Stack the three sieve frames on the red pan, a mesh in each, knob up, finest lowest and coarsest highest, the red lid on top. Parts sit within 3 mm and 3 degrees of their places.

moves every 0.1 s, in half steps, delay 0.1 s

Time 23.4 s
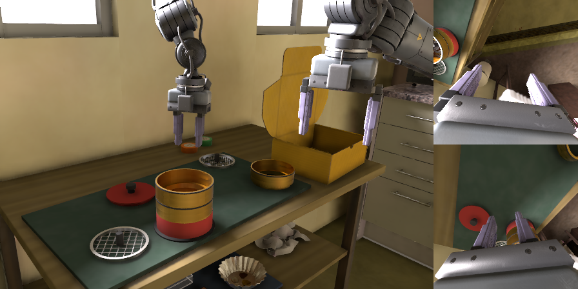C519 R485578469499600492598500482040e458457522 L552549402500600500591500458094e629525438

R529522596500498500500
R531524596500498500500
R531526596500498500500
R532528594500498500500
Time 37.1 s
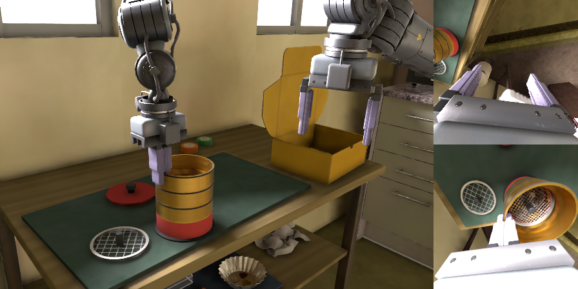C519 R476580417503600497573500568005e463470480 L552549402500600500591500458094e629525438

hold
hold
hold
hold
R500484500e496486501
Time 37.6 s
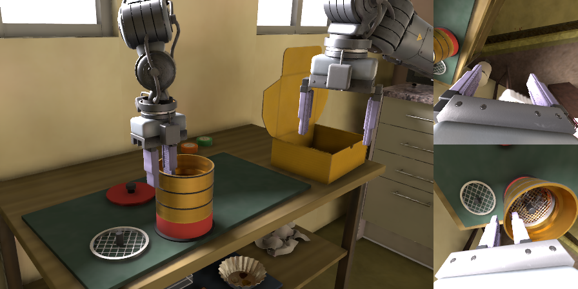C519 R476580417503600497573500568028e463471480 L552549402500600500591500458094e629525438

R500466500500500500512
R496448499
R495440497498498498500
R480454488495494495500
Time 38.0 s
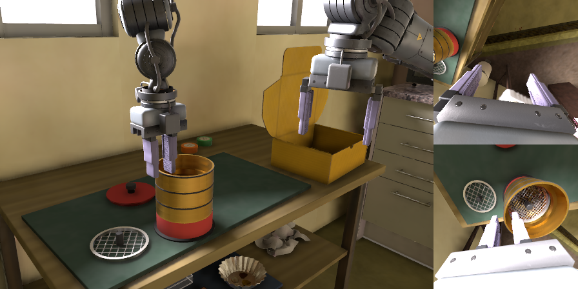C519 R476573417503600497573500568028e461467481 L552549402500600500591500458094e629525438

R464478478491490492500
R445512468488486487500
R436542464487482483500
R443568468489482485500
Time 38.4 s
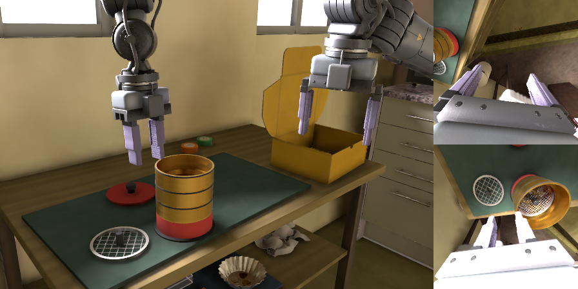C519 R468568412510599491568500573040e460464483 L552549402500600500591500458094e629525438

R456584475490486490500
R473590482493492493500
R484584491495496497500
R493562496
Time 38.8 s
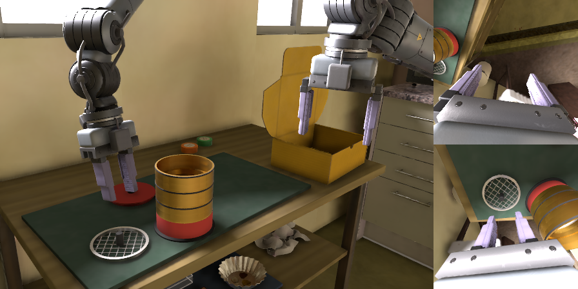C519 R458585407520597486560499580040e467474473 L552549402500600500591500458094e629525438

R496538499
R498516498
R500506500500500500500
hold
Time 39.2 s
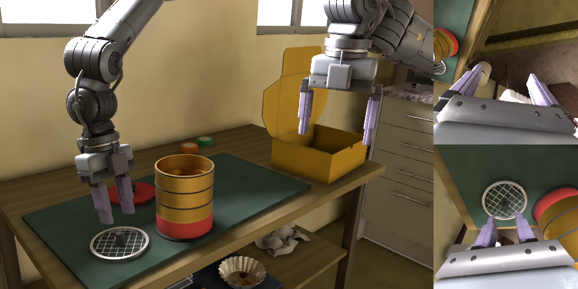C519 R457594406521597485559500580040e472480468 L552549402500600500591500458094e629525438

hold
R500514500
R500530500
R502544500
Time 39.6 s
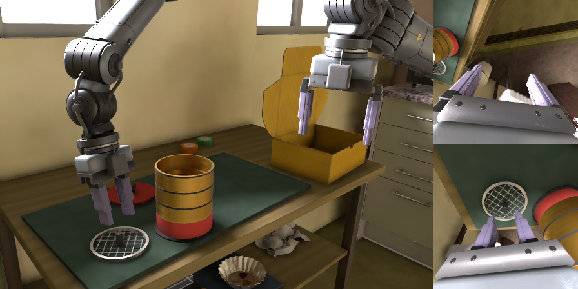C519 R456596406521597485560500580040e473481467 L552549402500600500591500458094e629525438

R500550500500500500460e546536464
R500540500e543532468
R500524498
R498512500
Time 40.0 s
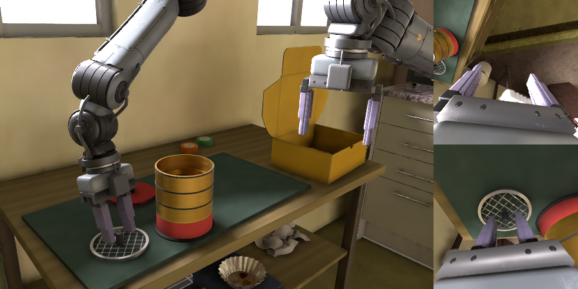C519 R457605406521597485559500581033e482489460 L552549402500600500591500458094e629525438

hold
R500502500
hold
hold
R500490500
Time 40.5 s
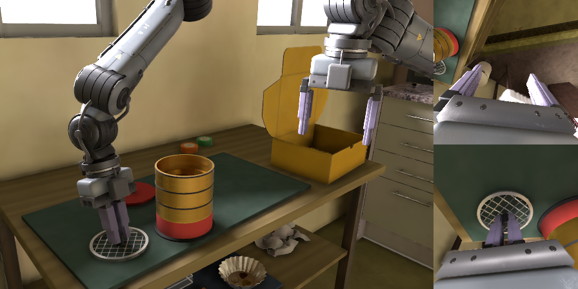C519 R457606406521597485559500581014e485490459 L552549402500600500591500458094e629525438

R500472500
R498440500
R498416500
R500404500
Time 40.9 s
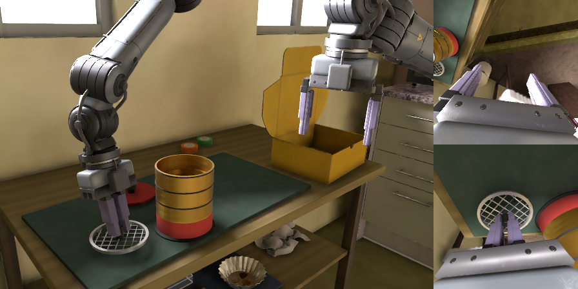C519 R457600406520597485560500580013e476484464 L552549402500600500591500458094e629525438

R502402500
R502404500
R504410503
R520422512
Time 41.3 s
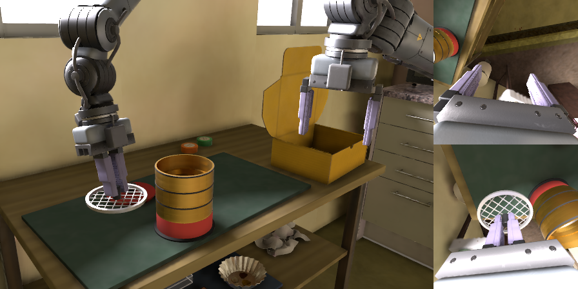C519 R457579406520597485559500580013e465471476 L552549402500600500591500458094e629525438

R536436524
R558454538e478470559
R572470549
R581488555
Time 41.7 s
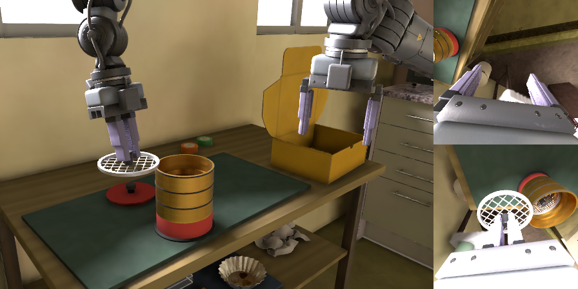C519 R464564411520597485560500580013e459463487 L552549402500600500591500458094e629525438

R581500553
R572514547
R559522541
R538524526
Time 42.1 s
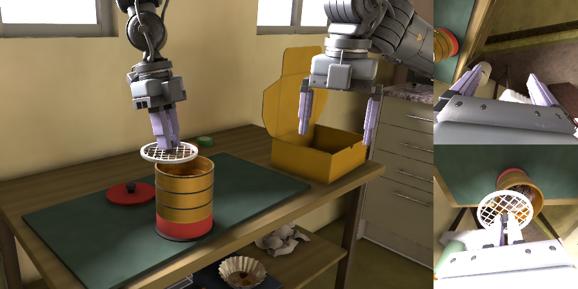C519 R481564422520597485559500580013e457462498 L552549402500600500591500458094e629525438

R518522512
R505512503
hold
hold
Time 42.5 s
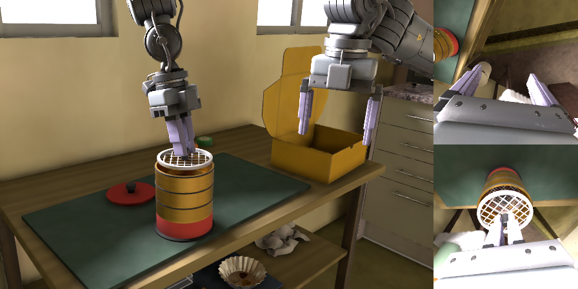C519 R487568426521597485559500580013e458464500 L552549402500600500591500458094e629525438

hold
R498504500
R498508502
R500512502
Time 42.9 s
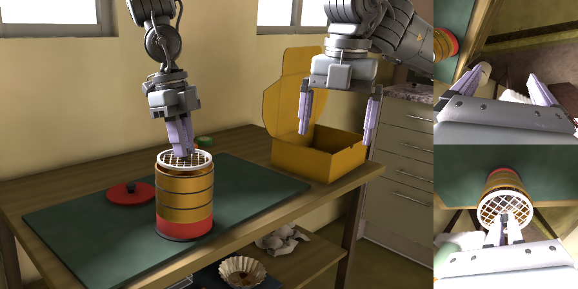C519 R486569426521597485559500580013e458464500 L552549402500600500591500458094e629525438

R500516500
R500522500
R500526500
R500526500
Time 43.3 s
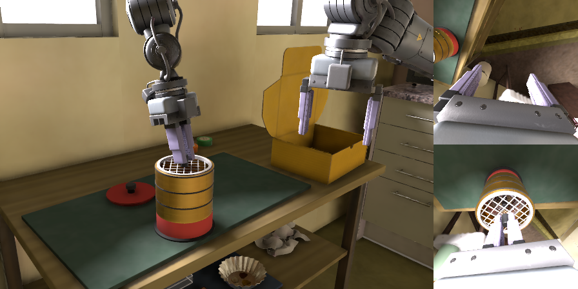C519 R486573427521597485559500580013e458466499 L552549402500600500591500458094e629525438

R502524500
R500520500
R500514500
R500508500e500496492
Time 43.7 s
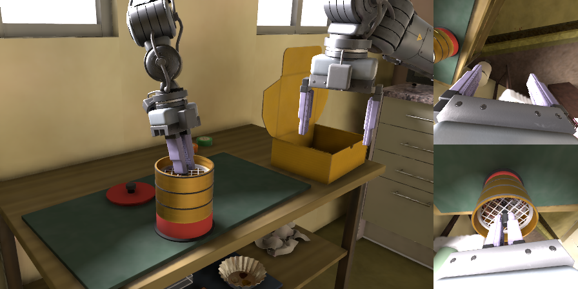C519 R486578427521597485559500580013e459469497 L552549402500600500591500458094e629525438

R500504500500500500520e499496494
hold
R500502500
hold
